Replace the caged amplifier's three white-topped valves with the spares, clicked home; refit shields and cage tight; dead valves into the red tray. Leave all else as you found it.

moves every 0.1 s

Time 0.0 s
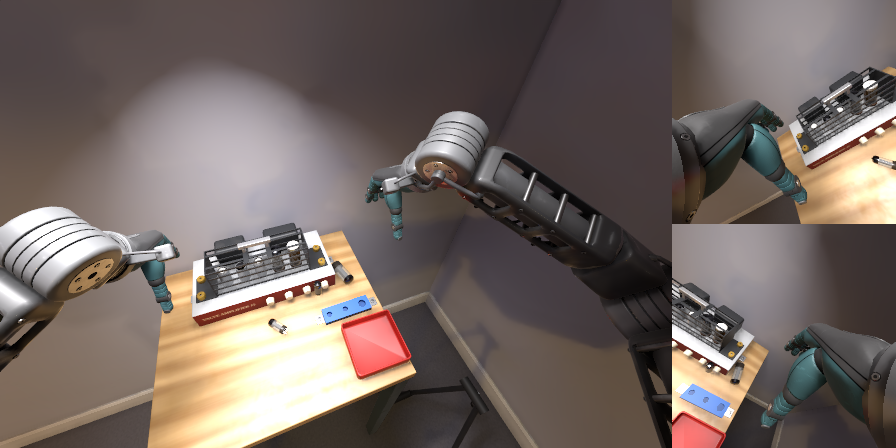C545 R524594350500600499465501594096t515488623i521606624m504606625r487607622e609582293 L426601318500600500535500406096t515512623i521394624m504394625r487393622e385584223 E480545

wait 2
Li501500500r500511501
Li502500500m501500500r500542494
Lm502500500r502564467
Li502500500r503552448
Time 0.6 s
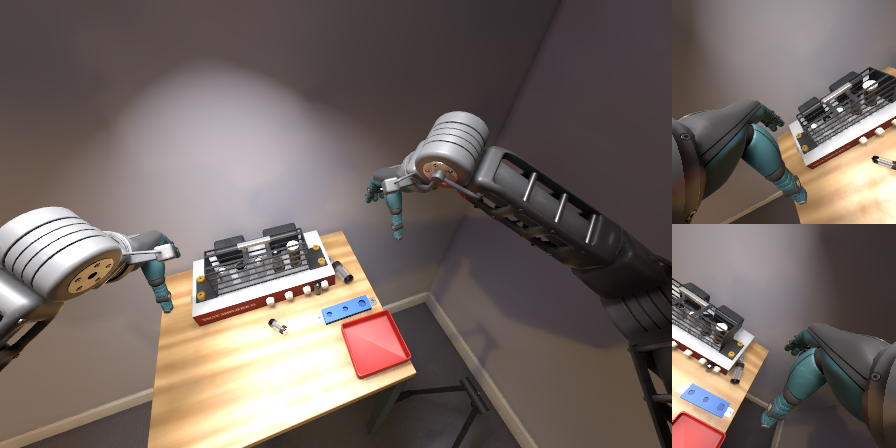C545 R524594350500600499465501594096t515488623i521606624m504606625r487607622e609582293 L426601318500600500535500406096t515512623i523395624m505394625r488436614e385584223 E480545

Lr503524455
Lr501503475
Lr500500492
Lr500500496
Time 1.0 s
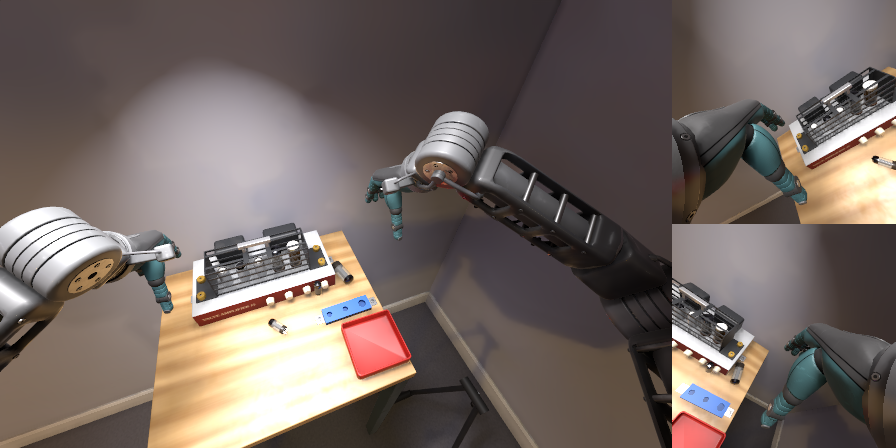C545 R524594350500600499465501594096t515488623i521606624m504606625r487607622e609582293 L426601318500600500535500406096t515512623i524395624m506394625r490460568e385584223 E480545

hold
Ri501500500r500489501
Ri502500500m501500500r500458494
Rm502500500r502436467
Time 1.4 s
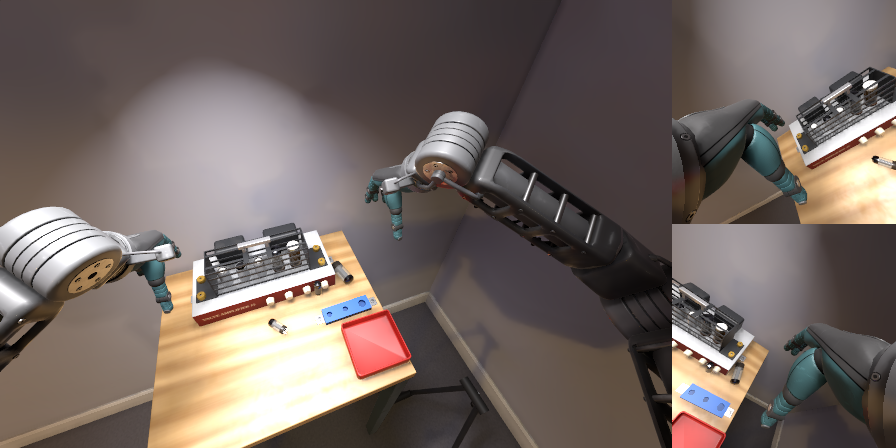C545 R524594350500600499465501594096t515488623i522605624m504606625r487578620e609582293 L426601318500600500535500406096t515512623i524395624m506394625r490460566e385584223 E480545

Rm502500500r503448447
Ri501500500r502477457
Rr501496478
Rr500499493
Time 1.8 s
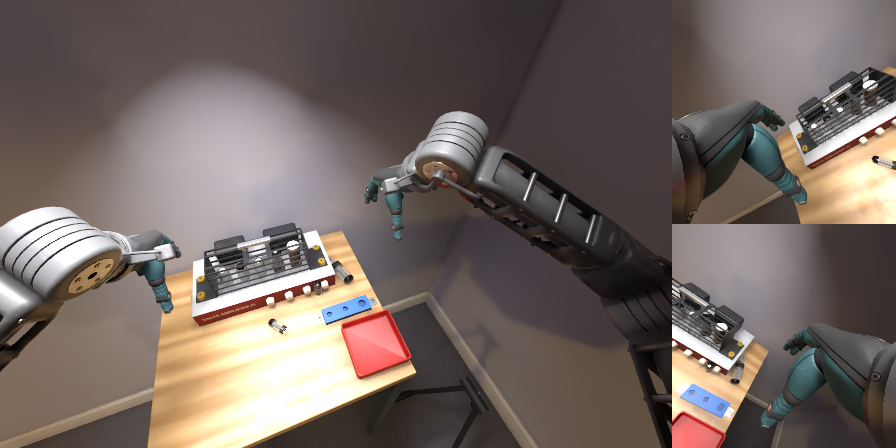C545 R524594350500600499465501594096t515488623i524605624m506606625r490540571e609582293 L426601318500600500535500406096t515512623i524395624m506394625r490460566e385584223 E480545

Rr500500495 Lt500499500i500501500m500501500
Rr500501496 L496505507500500499500t500488501i500515501m500512500
L490512518501500498500
L484519529502500496500t500486501i500513500m500512500
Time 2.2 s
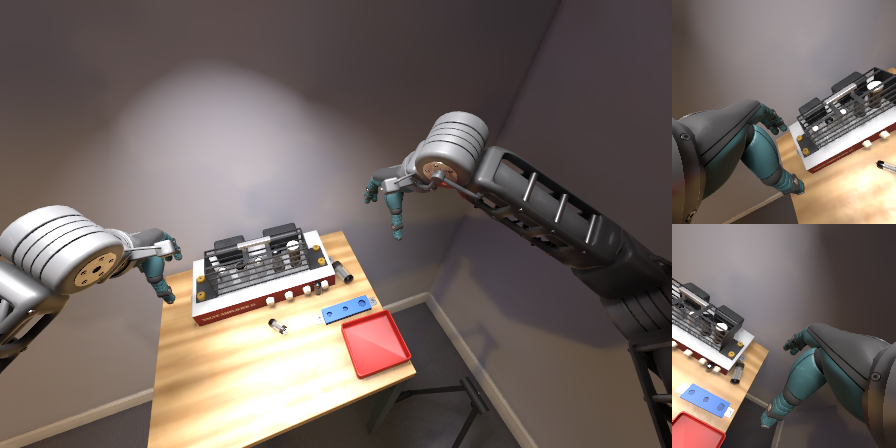C545 R524594350500600499465501594096t515488623i524605624m506606625r490540566e609582293 L423605323503600501535500406079t515501624i524409625m506405625r490460566e386585224 E480545

L481524537502501495500t500488500i500511500m500512500
L481523536502501495500t500487500i500512500m500512500
L484519529502500496500t500487500i500512500m500512500
L490511518502500498500t500488500i500512500m500512500
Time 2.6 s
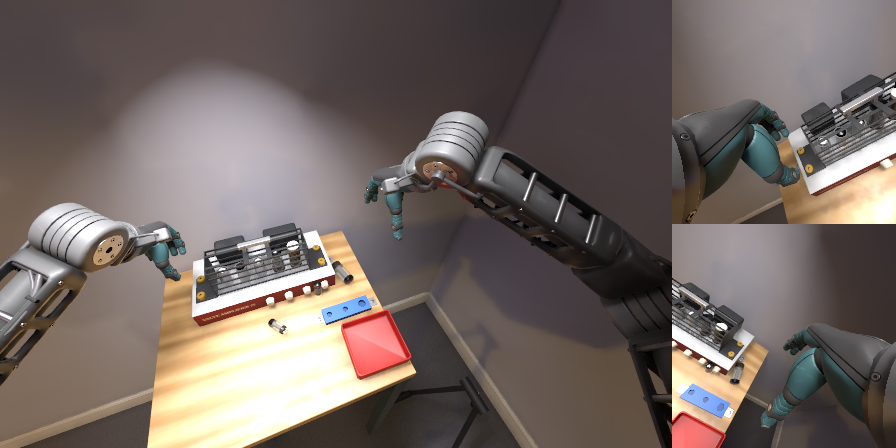C545 R524594350500600499465501594096t515488623i524605624m506606625r490540566e609582293 L416613336509600503534500406050t515486624i524422625m506419625r490460566e390589228 E480545

L496505508t500490500i500512500m500512500
Lt500491500i500511500m500512500
Lt500491500i500506500m500505500
L500500500t500497500i500503500m500505500
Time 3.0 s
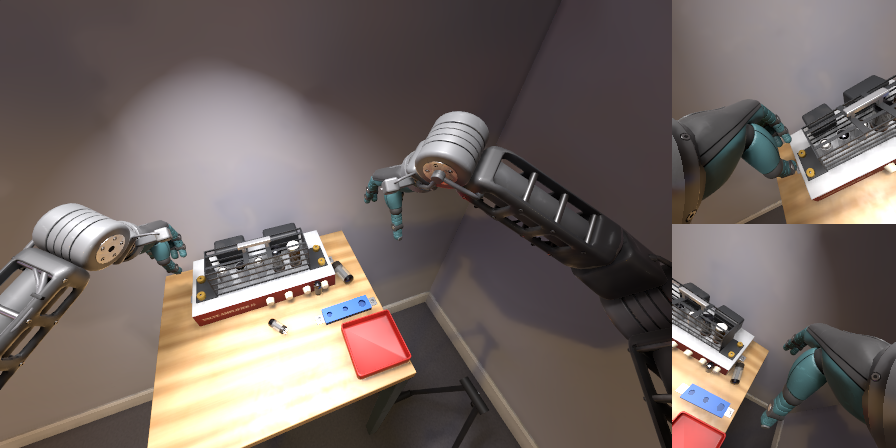C545 R524594350500600499465501594096t515488623i524605624m506606625r490540566e609582293 L416614338509599504534501406027t515475625i524434625m506431625r490460566e390590229 E480545

Lt500496500m501504500
Lt500497499i500503499m500503499
Lt500499500i500501500m500501500
R497502499499500501500 Lt501490498i499505499m500505499r500500499
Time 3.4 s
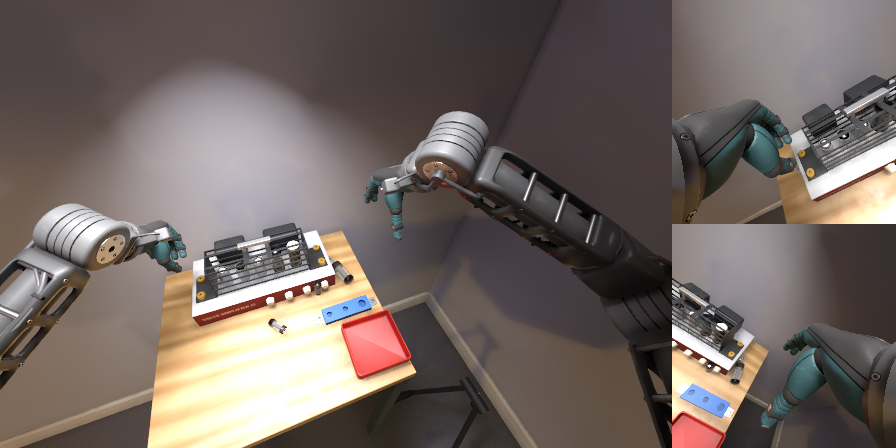C545 R524594350500600499465501594096t515488623i524605624m506606625r490540566e609582293 L416614338509599504534501406022t515473624i524436625m506434625r490460566e390590229 E480545

R494504497497500503500 Lt500499500i500499500m501500500r500499500
R489507494495500506500 Li500498500
R485509492493501508500e498501501 Lm500498501r500500501
R481511489490502510500e498501501
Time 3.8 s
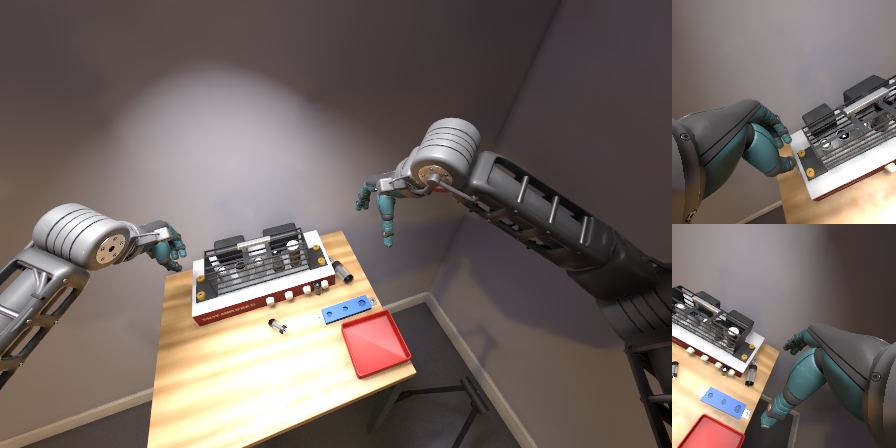C545 R519597347490599491466506594096t515488623i524605624m506606625r490540566e608583293 L416614338509599504534501406021t515471624i524435625m507434625r490460566e390589229 E480545

R478512487487502512500e497504501
R474514484485503513500e497505501
R471514482483504515500e496507501
R469513479479505517500e496508501
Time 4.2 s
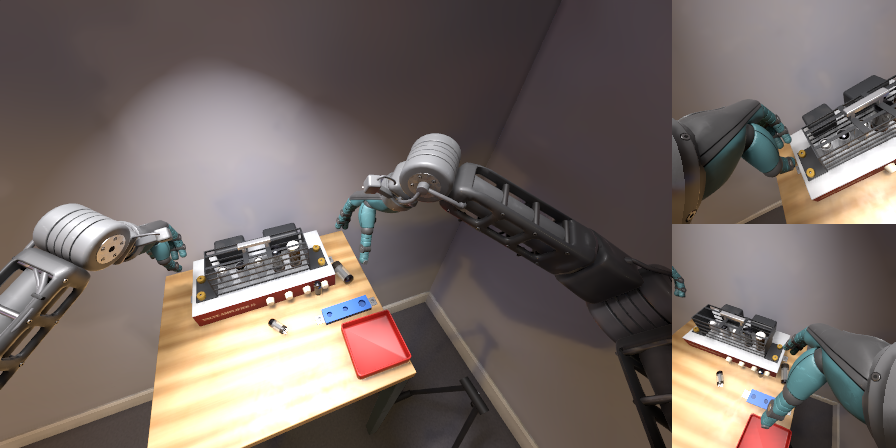C545 R508601340473592473468518593096t515488623i524605624m506606625r490540566e607585294 L416614338509599504534501406021t515471624i524435625m506434626r490460566e390590229 E480545

R467512476475507518500e495509501
R465510475472509518500e495509501
R464507475469510518500e494510501
R465504475466512518500e494510501
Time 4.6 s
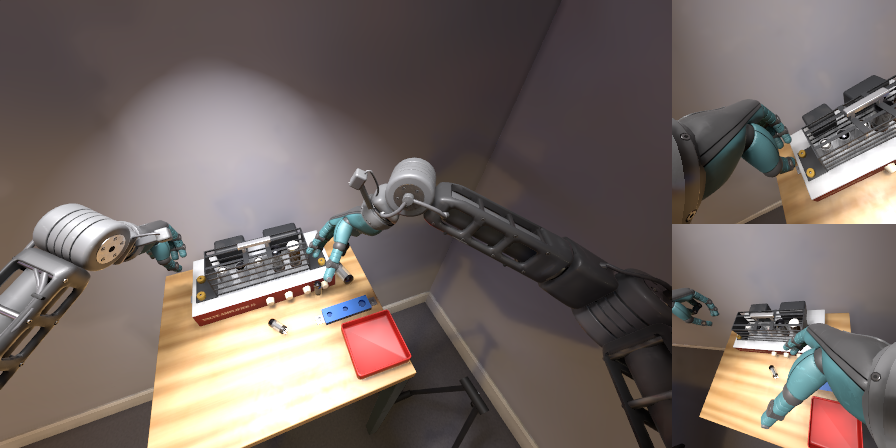C545 R493605328447565445470546584096t515488623i524605624m506606625r490540566e604589294 L416614338509599504534501406021t515471624i524435625m506434626r490460566e390590229 E480545

R465500476462514518500e493510501
R467498480458516516500e493513500
R468495485454517515500e492513500
R469495490450518514500e492513500
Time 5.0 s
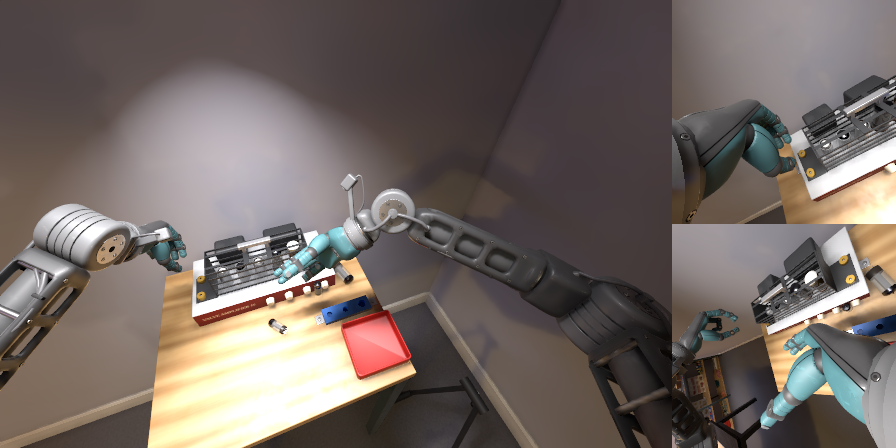C545 R476601319421504439470585544096t515488623i524605624m506606625r490540566e601594294 L416614338509599504534501406021t515471624i524435625m506434626r490460566e390590229 E480545

R472495497447519512500e492513500
R475497504444519509500e492514499
R478499512442519508500e491514499
R480499519440519507500e492513498
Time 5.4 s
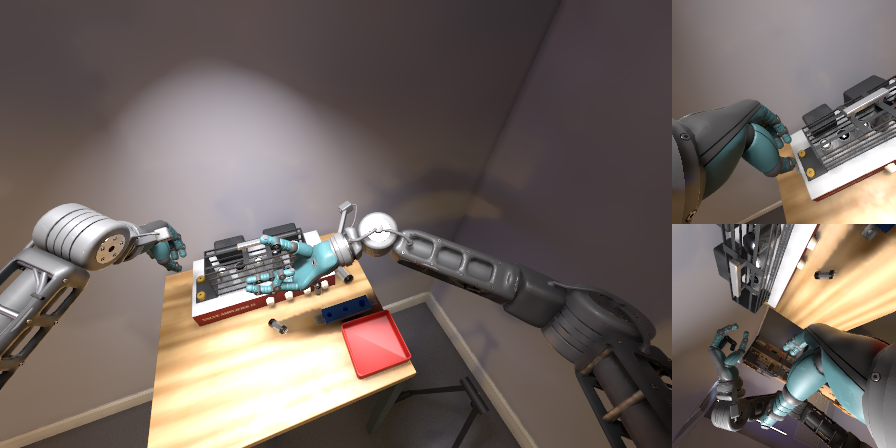C545 R465598324412457482461589477096t515488623i524605624m506606625r490540566e597599294 L416614338509599504534501406021t515471624i524435625m506434626r490460566e390590229 E480545

R483497525439520507500e492511499
R486492531439520508500e492508500
R489488535440519510500e492505501
R493486537440519511500e492501502
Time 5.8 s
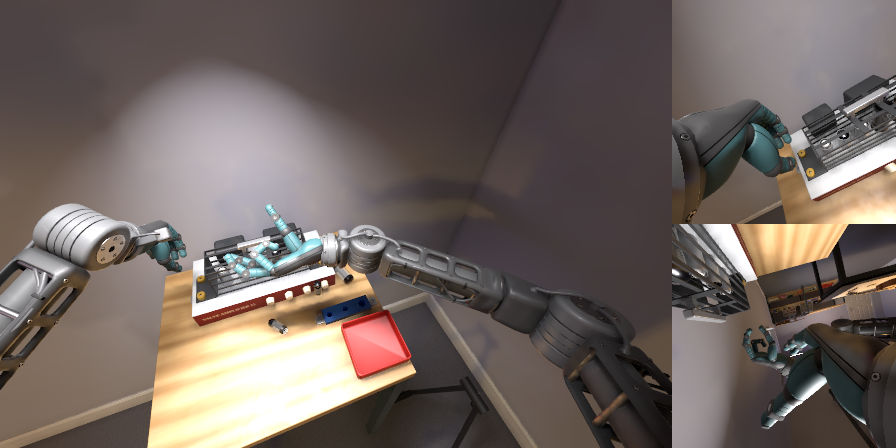C545 R460595340422460547439538431096t515488623i524605624m506606625r490540566e594603294 L416614338509599504534501406021t515471624i524435625m506434626r490460566e390590229 E480545

R495490536440518510500
R497497532440516510500
R499505528439515510500
R502512522439516510500
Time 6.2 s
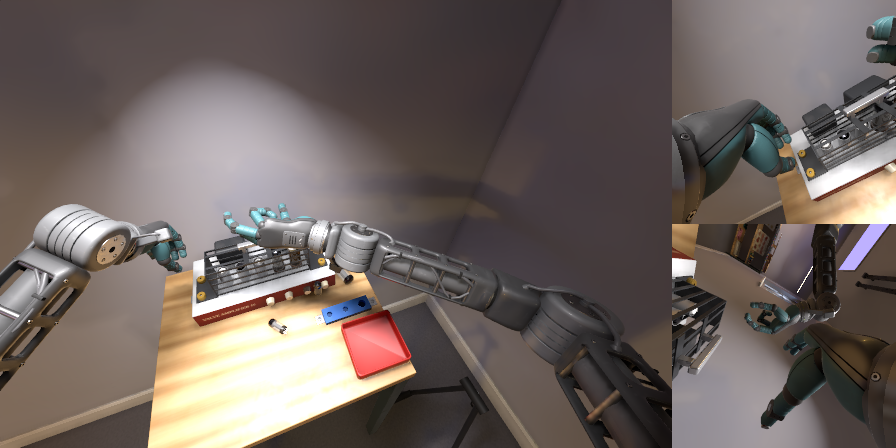C545 R459597354440511579422468446096t515488623i524605624m506606625r490540566e591602295 L416614338509599504534501406021t515471624i524435625m506434626r490460566e390590229 E480545

R505518517442517508500
R510521512448517505500
R515520509455518503500
R520518506462519501500e502499500
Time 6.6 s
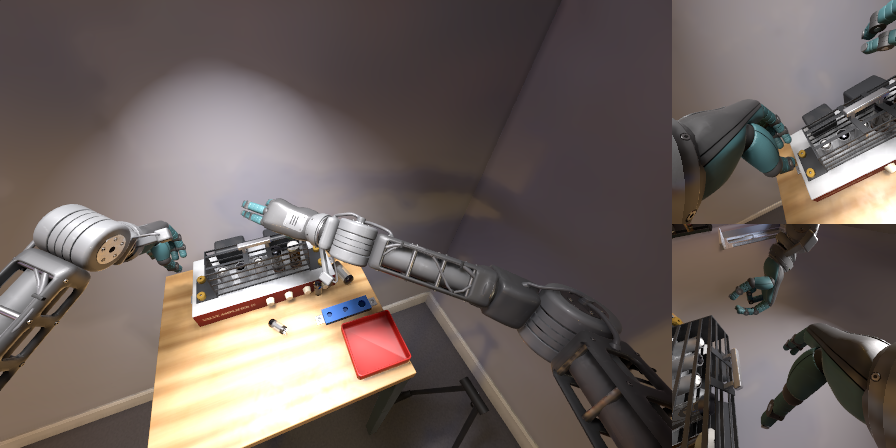C545 R464606358455558568419442496096t515488623i524605624m506606625r490540566e589602296 L416614338509599504534501406021t515471624i524435625m506434626r490460566e390590229 E480545

R522517504467519500500e503498500
R524515502470519500500e504498500
R525515499472519499500e503498500
R524514496475519499500e503498500
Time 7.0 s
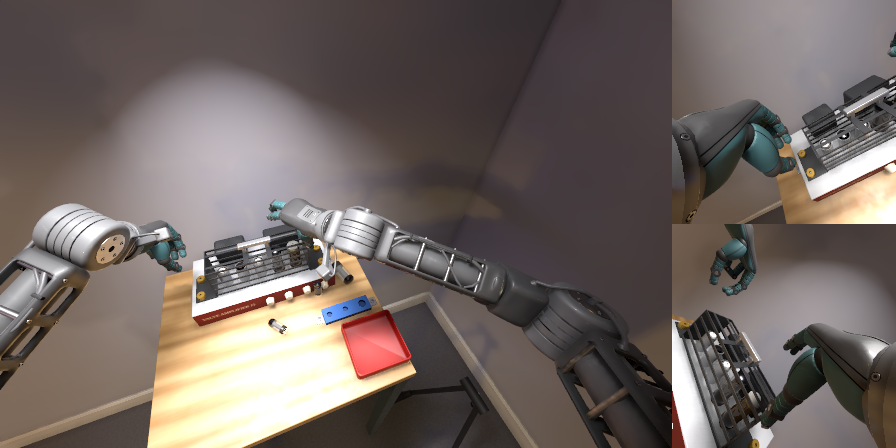C545 R476615358473587542426454548096t515488623i524605624m506606625r490540566e591601296 L416614338509599504534501406021t515471624i524435625m506434626r490460566e390590229 E480545

R523511494477519499500
R523510492479518498500
R522509491481516498500
R520508491483515498500
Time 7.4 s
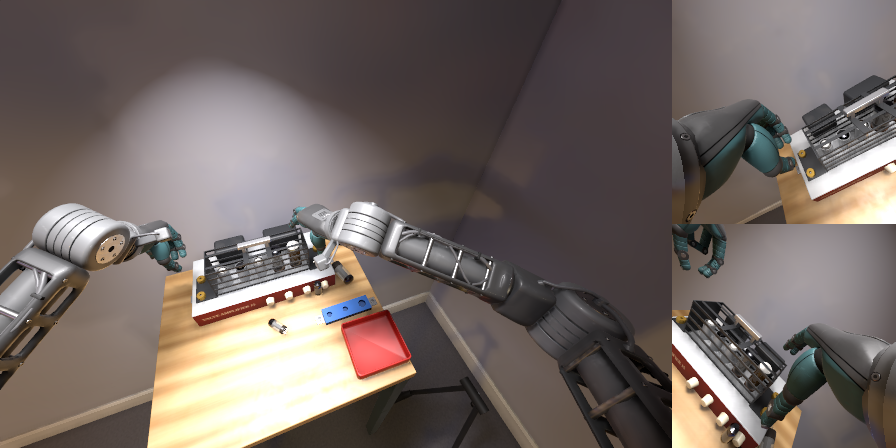C545 R485619353483596520441473576096t515488623i524605624m506606625r490540566e592600296 L416614338509599504534501406021t515471624i524435625m506434626r490460566e390590229 E480545

R519507491485515498500
R517505490487513498500
R515504491488511498500
R514503492490510498500
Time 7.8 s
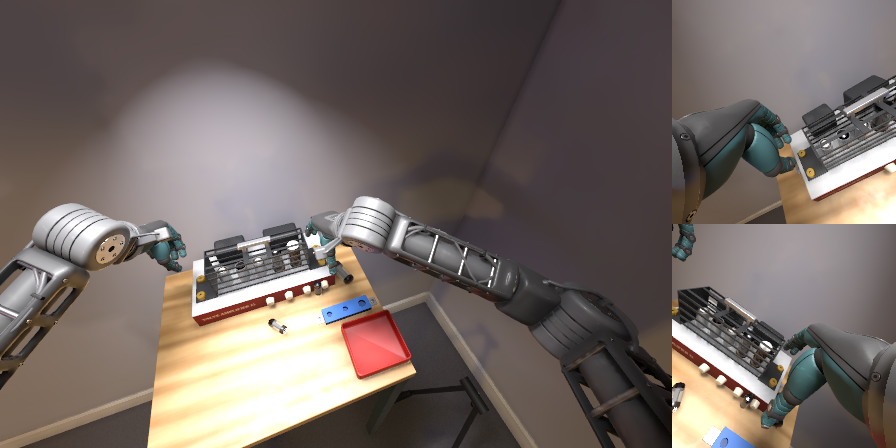C545 R493622349488599504456491589096t515488623i524605624m506606625r490540566e593600296 L416614338509599504534501406021t515471624i524435625m506434626r490460566e390590229 E480545

R512502493492509498500
R509501494494507498500
R507501495496505499500
R504500497497503499500
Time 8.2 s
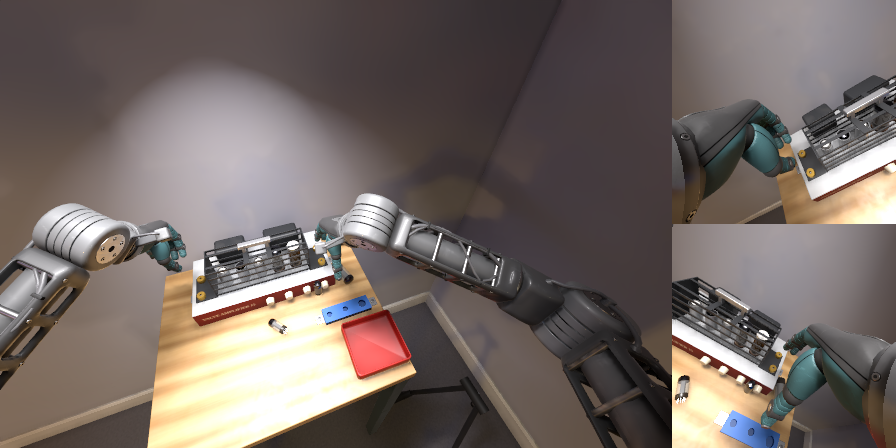C545 R497622346490599498465499594096t515488623i524605624m506606625r490540566e593600296 L416614338509599504534501406021t515471624i524435625m506434626r490460566e390590229 E480545

R503501498498502499500
hold
R500500500
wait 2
E504503
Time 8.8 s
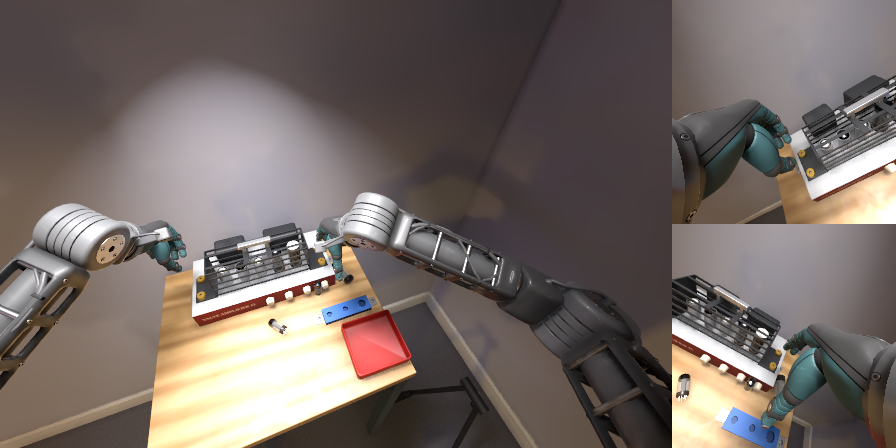C545 R497622346491600496466500594096t515488623i524605624m506606625r490540566e593600296 L416614338509599504534501406021t515471624i524435625m506434626r490460566e390590229 E480545

E523516
E551535
E575550
E579553
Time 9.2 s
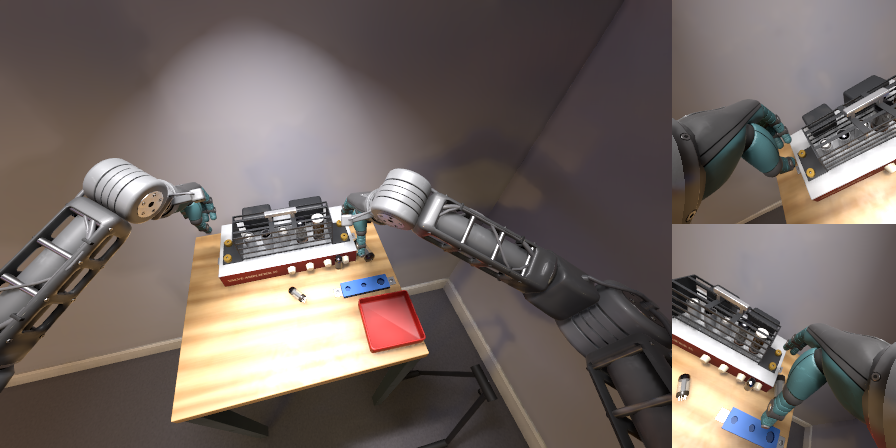C551 R516620346490600498482500598096t515488623i524605624m506606625r490540566e603597281 L435612351510599502518501402021t515471624i524435625m506434626r490460566e392587248 E489551

E560541
hold
hold
hold
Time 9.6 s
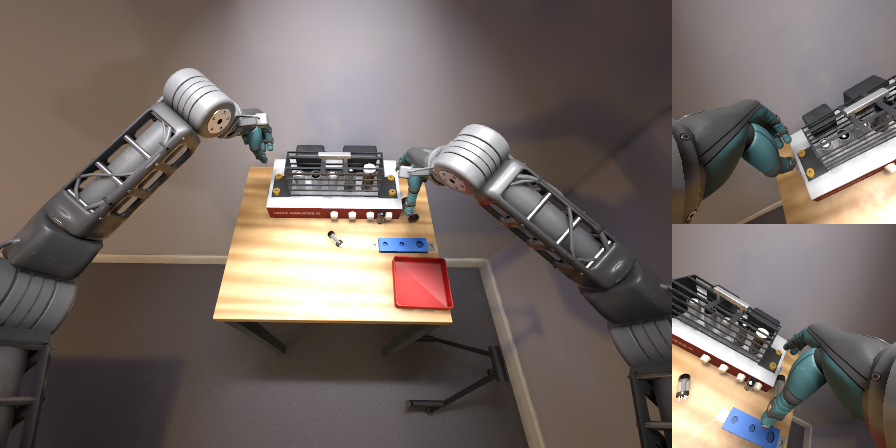C559 R539617343490600500502500600096t515488623i524605624m506606625r490540566e611595262 L460609364510599500498501400021t515471624i524435625m506434626r490460566e398585271 E500559

hold
hold
hold
R500510511t500502501i500497501m500498500 L500514500
R501521523t500512501i500485501m500488500 L500529500e497509496
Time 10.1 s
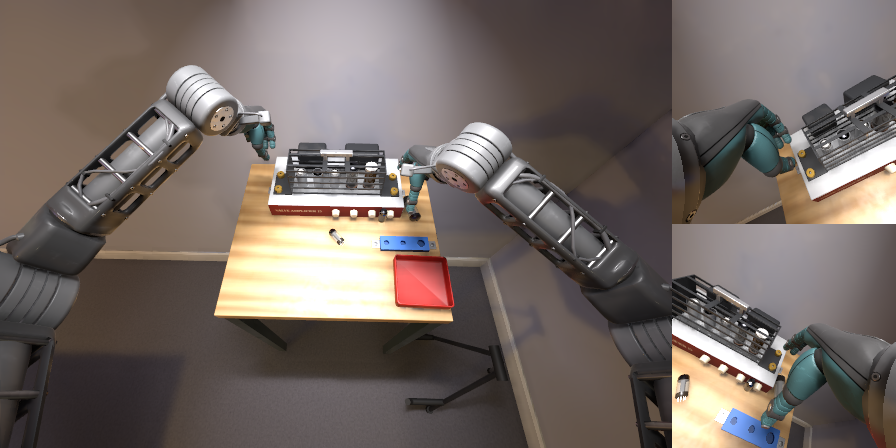C559 R540618344490600500503500600096t515488623i524605624m506606625r490540566e611595261 L461611364510599501497501400021t515471624i524435625m506434626r490460566e398585272 E501559

R501530533t500511501 L500542499
R501533538500501500500t500513501i500489500m500488500 L500547499
R501539535t500512500i500490500m500488500 L500551499
R501541527500501500500t500512500i500489500m500488500 L500549500
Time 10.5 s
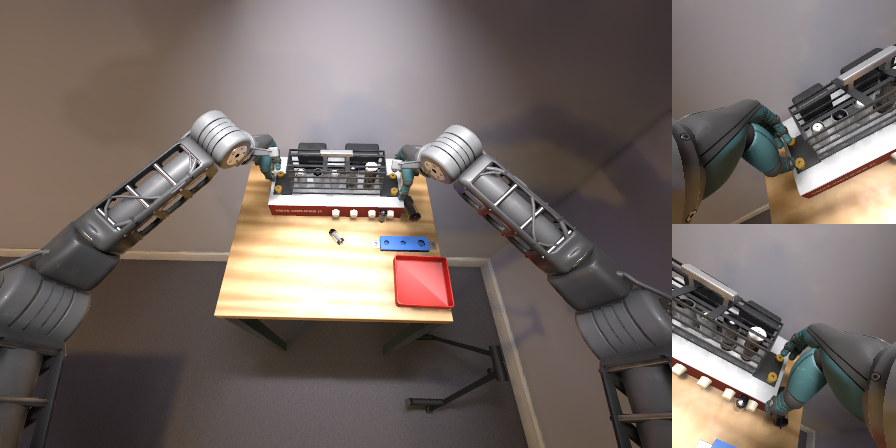C559 R540632358490600499503501600071t515503625i524588626m506591625r490540566e603599265 L461630364510599500497500400021t515471624i524435625m506434626r490460566e397593269 E501559

R501537514t500511500i500489500m500488500e491509501 L500539499
R501528505t500511500i500489500m500488500 L500527500
R501515501t500510500i500488500m500488500 L500514500
R500506500t500509500i500488500m500488500 L500505500
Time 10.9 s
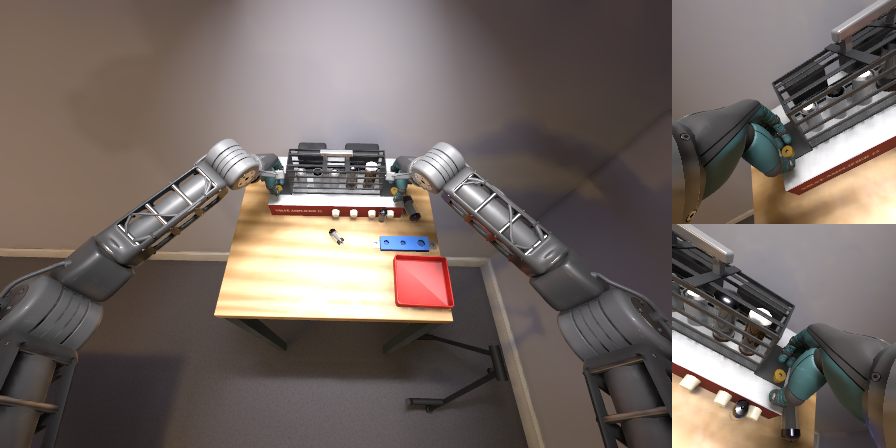C559 R541645362490600499504501600042t515517625i524573626m506575625r490540566e600602265 L461642364510599500497500400021t515471624i524435625m506434626r490460566e398598268 E501559

Rt500509500i500494500m500495500
Rt500509500i500496500m500495500
Rt500504500m500496500
Ri500498500m500499500
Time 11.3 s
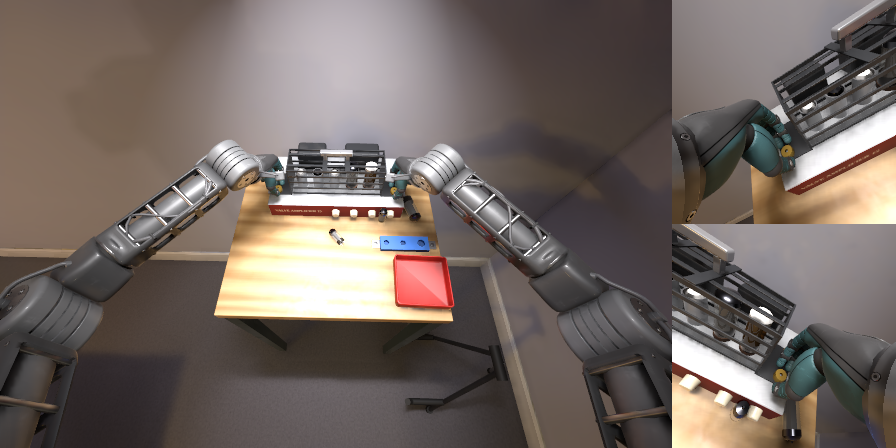C559 R541645362490600499504501600025t515527625i524566626m506567626r490540566e600602265 L461643364510599500497501400021t515471624i524435625m506434626r490460566e398598268 E501559

R500499499t500506498i500496499m500496499r500500499 L500500499
R499499492t500502500i500500499m500499500r500500501 L500500493
R498500486499500501500i500501500r500500501 L498501488
R493501489 L493502489499500499500e489497494
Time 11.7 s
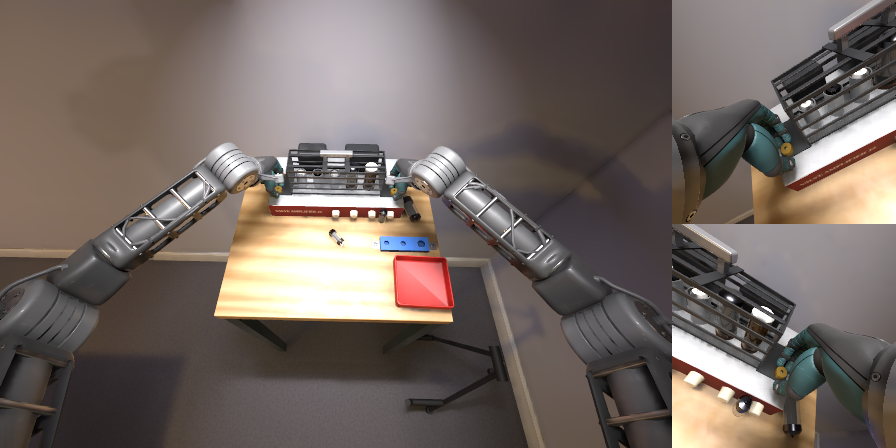C559 R540644360490599500504501600024t515529624i524568626m506568626r490540566e602603263 L461642362510599501497501400024t515471624i524432626m507431627r490460566e396598266 E501559

R488501496t500499500 L489503493m500504498
R489501509i499495499m501494498r500500499 L485504494i499505499
R494502520i500496499m501493498 L485505496i498508499m500505498
R502501516i500499500m501494498 L492505511i497512498m500501499
